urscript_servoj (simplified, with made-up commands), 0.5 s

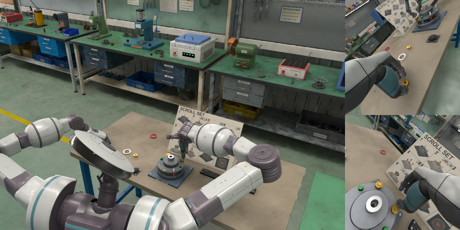R joints -28 132 65 114 72 -58 62, 759 -136 95, 0 0 -100, 98 20 0, 28, tips 24 36 152, 34 85 154, 9 85 154. L joints 137 76 -102 107 106 -54 -23, 702 372 43, 0 0 -100, -66 75 0, 31, tips 22 -32 153, 34 -83 154, 9 -83 154. Torso joints 305. Base. Camera -526 -457 1104, 83 25 -50, 29 -96 0
right: servoj([-0.4970, 2.3055, 1.1375, 1.9925, 1.2519, -1.0039, 1.0798])
right: rq_move(194)
right: set_thumb([0.024, 0.036, 0.152])
right: set_index([0.034, 0.085, 0.154])
right: set_middle([0.009, 0.085, 0.154])
left: servoj([2.3918, 1.3225, -1.7889, 1.8623, 1.8550, -0.9354, -0.3980])
left: rq_move(189)
left: set_thumb([0.022, -0.032, 0.153])
left: set_index([0.034, -0.083, 0.154])
left: set_middle([0.009, -0.083, 0.154])
set_torso([0.305])
set_base([0.000, 0.000, 0.0000])

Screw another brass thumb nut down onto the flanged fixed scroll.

right: servoj([-0.4817, 2.2721, 1.1366, 2.0829, 1.2218, -1.0341, 1.1358])
right: rq_move(175)
right: set_thumb([0.021, 0.027, 0.154])
right: set_index([0.034, 0.086, 0.154])
left: servoj([2.3908, 1.3220, -1.7890, 1.8594, 1.8573, -0.9355, -0.4011])
left: rq_move(188)
left: set_index([0.034, -0.084, 0.154])
